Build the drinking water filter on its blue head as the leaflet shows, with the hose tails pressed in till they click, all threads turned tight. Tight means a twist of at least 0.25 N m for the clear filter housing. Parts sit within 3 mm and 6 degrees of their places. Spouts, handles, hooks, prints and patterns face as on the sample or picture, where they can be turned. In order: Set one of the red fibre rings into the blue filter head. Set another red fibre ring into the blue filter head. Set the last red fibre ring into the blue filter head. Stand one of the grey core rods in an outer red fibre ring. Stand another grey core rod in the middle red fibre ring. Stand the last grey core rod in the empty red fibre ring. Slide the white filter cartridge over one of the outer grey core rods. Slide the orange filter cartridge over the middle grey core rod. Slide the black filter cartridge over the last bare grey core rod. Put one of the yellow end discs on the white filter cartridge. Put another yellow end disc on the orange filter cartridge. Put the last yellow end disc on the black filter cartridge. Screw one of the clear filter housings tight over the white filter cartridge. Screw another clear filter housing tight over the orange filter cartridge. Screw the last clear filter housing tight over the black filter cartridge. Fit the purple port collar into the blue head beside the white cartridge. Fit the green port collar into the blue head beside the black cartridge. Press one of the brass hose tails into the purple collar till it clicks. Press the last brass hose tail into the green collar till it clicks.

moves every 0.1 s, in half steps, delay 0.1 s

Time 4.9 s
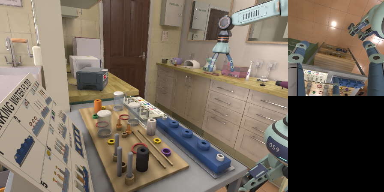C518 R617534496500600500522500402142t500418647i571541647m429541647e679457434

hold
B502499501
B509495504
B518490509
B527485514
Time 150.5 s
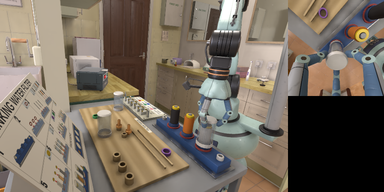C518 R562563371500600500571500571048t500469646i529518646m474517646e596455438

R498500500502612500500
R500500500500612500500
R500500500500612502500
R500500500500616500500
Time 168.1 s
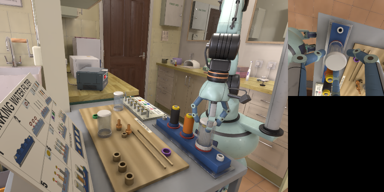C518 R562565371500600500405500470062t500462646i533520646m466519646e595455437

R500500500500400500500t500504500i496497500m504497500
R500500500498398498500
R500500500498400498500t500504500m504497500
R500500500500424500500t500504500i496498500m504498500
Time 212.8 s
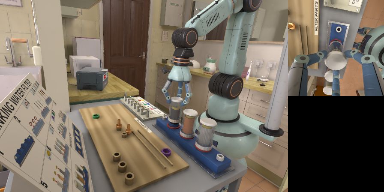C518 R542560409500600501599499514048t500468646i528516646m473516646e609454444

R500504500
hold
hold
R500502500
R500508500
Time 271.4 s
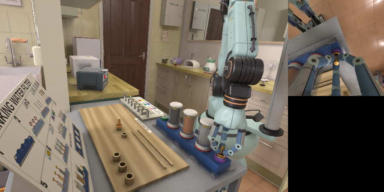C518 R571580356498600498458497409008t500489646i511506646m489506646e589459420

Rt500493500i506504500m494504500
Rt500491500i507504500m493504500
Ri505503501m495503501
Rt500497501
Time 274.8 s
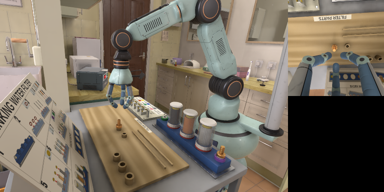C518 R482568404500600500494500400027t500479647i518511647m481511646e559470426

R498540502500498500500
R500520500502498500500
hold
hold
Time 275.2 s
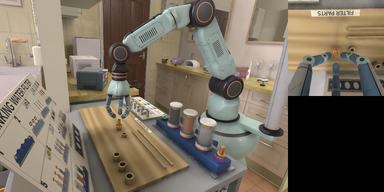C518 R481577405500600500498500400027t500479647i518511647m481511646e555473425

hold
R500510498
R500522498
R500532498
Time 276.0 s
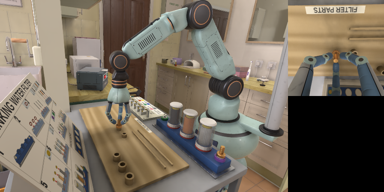C518 R481585405500600500498500400021t500483647i516509647m483510647e553475424

Rt500506500i495497500m504497500
Rt500506500i495497500m504497500
Rt500501499i499500499m505498500
Rt500503498i497498498m502499499
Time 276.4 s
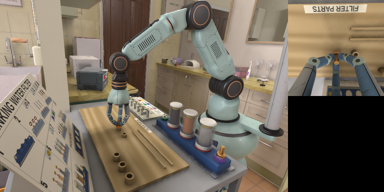C518 R481585405500600500498500400011t500488648i512507648m487507647e552475424

R500502498t500508496i491495495m507496496
Rt500513494i485491492m512493492
Rt500511495i487492493m511494493
R500498500
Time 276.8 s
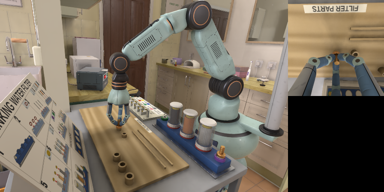C518 R481586405500600500498500400008t500490647i511507647m489506646e552475424

R500486500
R500470500
R502454500498496500500
R506442503498492500500i487491492m512494493
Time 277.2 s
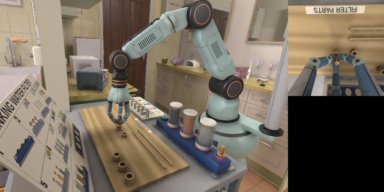C518 R481583405500600500498500400008t500490647i511507647m489506646e553474424

R525430509500486500500t500511494i485490491m513493492
R546426518500482500500t500513493i483490489m515492491
R567438525500482500500i483489489
R581456531500484500500
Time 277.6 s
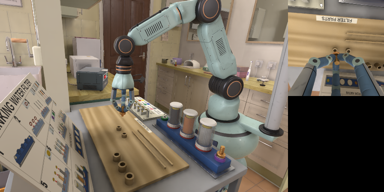C518 R486568407500600500508500400008t500490647i511506647m489506646e563467427

R588474534500484498500
R592488535500486498500
R594498535500488498500
R594506535502488498500
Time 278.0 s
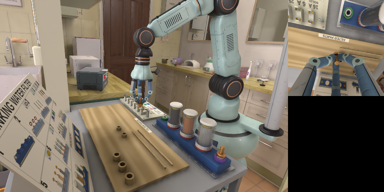C518 R505561414500600499519499402007t500490646i511506647m489506646e581458433

R592516535502486498500
R588524534500486500500
R569534528500486500500
R550542519500484498500
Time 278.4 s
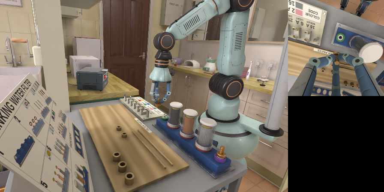C518 R525564421499600500529500404007t500490646i511506647m489506646e598454437

R527540510500488498500
R510530503500492498500t500511495i485491491m513493493
R502516500t500510495i487491492m512494494
Rt500509495i487492492m511495494
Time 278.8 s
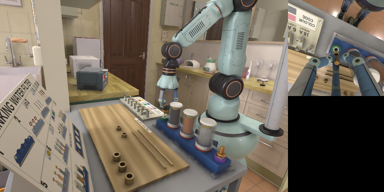C518 R533572424500600500537500407007t500490646i511506647m489506646e599454437

Rm511494494
hold
hold
R500502500
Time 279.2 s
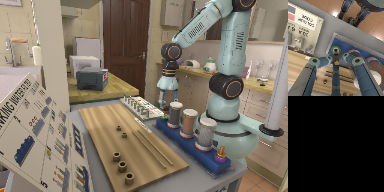C518 R533573424500600500538500408008t500490646i511506647m489506646e598454437

R500504502
R500506502
R500508502498500500500
R502510502
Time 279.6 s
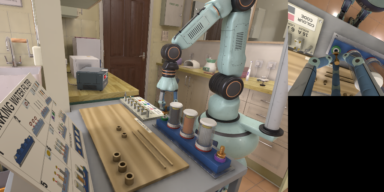C518 R533574424500600499538499408008t500490646i511506647m489506646e598454437

R502510502
R500510502498500498500
R500510502
R500510502
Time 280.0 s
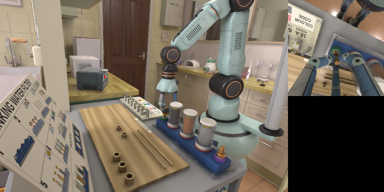C518 R533577425502600498538498408008t500490646i511506647m489506646e596455436

R500510500498500500500
R498510500
R498510500
R500510500
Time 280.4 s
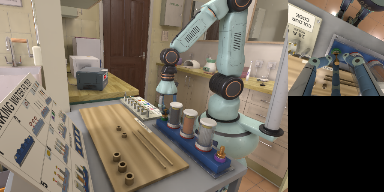C518 R533579425502600497538497408008t500490646i511506647m489506646e594455436

R500512500498500500500i487491492m513494493
R500500500500500500500t500512494i484490490m515493491
hold
Ri483490490
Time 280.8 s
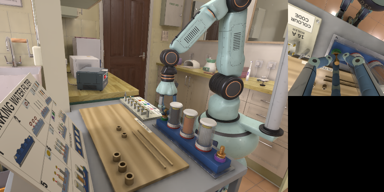C518 R533580425502600497538497408007t500490646i511506646m489506646e593455436

hold
hold
hold
R498504498498500500500
R498508498t500518490i476486483m522489485
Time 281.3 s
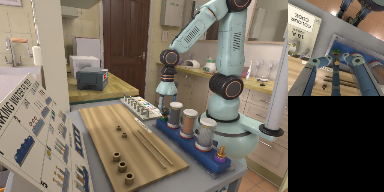C518 R533580425502600497538497408007t500490646i511506647m489506646e593455436

R498512500t500522486i471483477m527486480
R500516500t500525484i468481473m530484476
R500520498t500527481i465479468m532483472
R500524498t500529479i464480467m533481470
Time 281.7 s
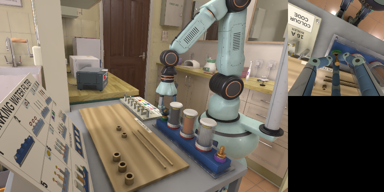C518 R533580425502600496538496408006t500491646i511506646m490506645e592455436

hold
R499522496500500498500t500528480
hold
hold
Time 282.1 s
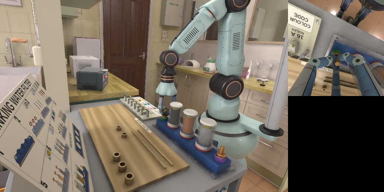C518 R533581425502600497538496408005t500492645i511506646m490506644e592455436

R501514496
R501508496
R500504498
R498498498
hold
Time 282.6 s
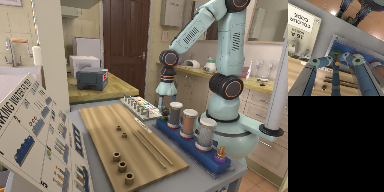C518 R533580425503600497538496408005t500492645i511506646m490505645e592455436

hold
R498496498
hold
hold
R500500500
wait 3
Rt500525483i468482474m529483476
R500498498t500511494i485491491m514492492
R498496498t500499500i501500500m499500500
R498496498t500497500i502501500m498501500
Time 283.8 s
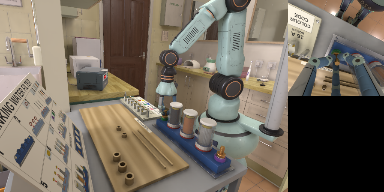C518 R533580425503600497538496408007t500491646i512506646m490506645e592455436

Rt500496499i503502499m496502499
Rt500490499i506505499m492505500
Rt500490500i506505499m493505501
Rt500493501i504503501m496503502
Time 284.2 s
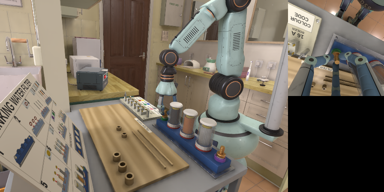C518 R533580425503600497538496408020t500483645i516509646m484509645e593455436

Ri501501501
hold
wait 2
R500482500
R500460500
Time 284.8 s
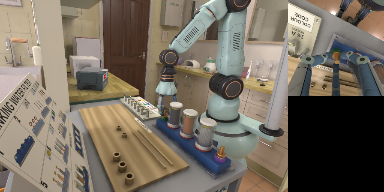C518 R533580425503600497538496408027t500478646i519511647m482510647e593455436

R502436500
R500420500t500494500i505503500m494503500
R496410499502500500500t500482500i516509500m484509500
R494406497t500471500i525514500m474515500
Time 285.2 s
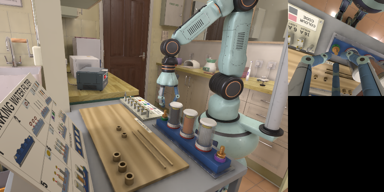C518 R533567425502600497538496408029t500477646i519512647m481511647e602454437

R490408497502500500500t500475500i522513500m477513500
R480410495
R465420491502500500500
R449436487504500503500
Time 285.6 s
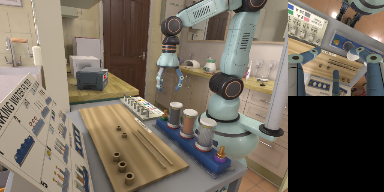C518 R530546424501600498538498408085t500448647i543525647m456525647e611454439

R440464484
R440488484i501500500
R453502488
R469504492
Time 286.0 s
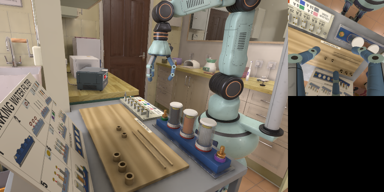C518 R518537421501600500538500408090t500447647i545527647m454526647e602454437

R486502496
hold
R500500500
hold
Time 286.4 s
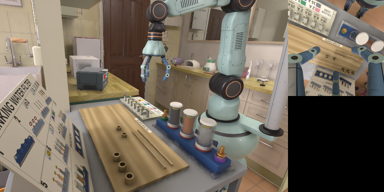C518 R514538420500600500538500408090t500447647i546526647m454526647e598454437

hold
hold
hold
hold
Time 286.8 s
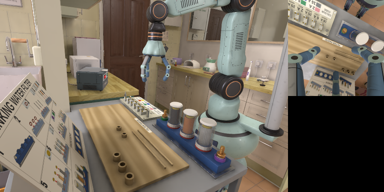C518 R514538420500600500538500408090t500447647i546526647m454526647e598454437

hold
hold
hold
hold
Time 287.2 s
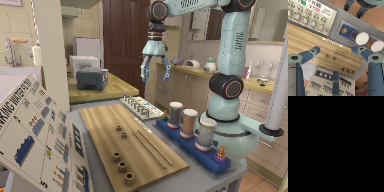C518 R514538420500600500538500408090t500447647i546526647m454526647e598454437

done
